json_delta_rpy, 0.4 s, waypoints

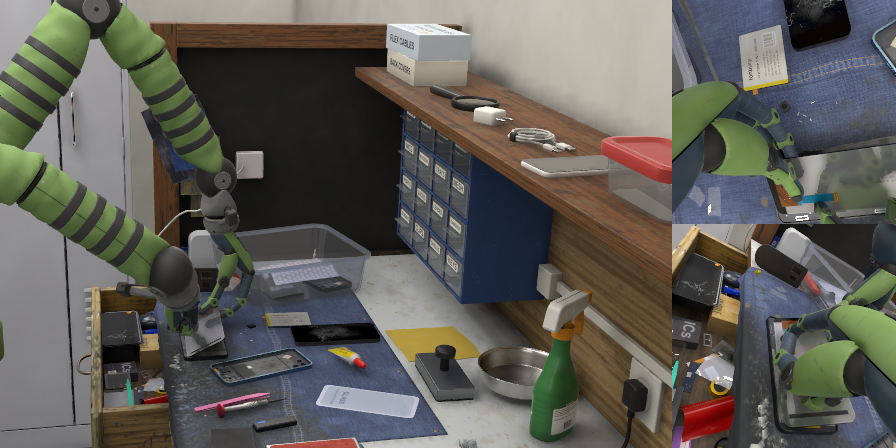R 341 478 8, -8 16 -98, -41 89 18, 0, tips 35 91 109, 29 121 142, 5 30 68. L 309 591 39, -19 -48 -86, -42 -75 51, 16, tips 14 -26 146, 24 -56 143, 6 -57 144. Camera 1388 -748 759, -49 81 -30, 85 53 3

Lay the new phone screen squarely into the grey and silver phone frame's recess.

{"right": {"position": {"x": 2.0, "y": -0.3, "z": -5.8}, "rotation": {"roll": -0.8, "pitch": -0.5, "yaw": -0.3}, "thumb": {"thumb_x": 0.0, "thumb_y": -0.1, "thumb_z": 0.0}, "index": {"index_x": -1.3, "index_y": -5.1, "index_z": 2.0}, "middle": {"middle_x": 0.0, "middle_y": 0.1, "middle_z": -0.2}}, "left": {"position": {"x": 10.1, "y": 4.4, "z": -11.2}, "rotation": {"roll": 8.8, "pitch": -1.1, "yaw": 4.6}, "grip": 0.22, "thumb": {"thumb_x": 0.0, "thumb_y": 4.2, "thumb_z": -0.1}, "index": {"index_x": -1.0, "index_y": -4.7, "index_z": 0.2}, "middle": {"middle_x": 0.0, "middle_y": -7.0, "middle_z": -1.3}}}
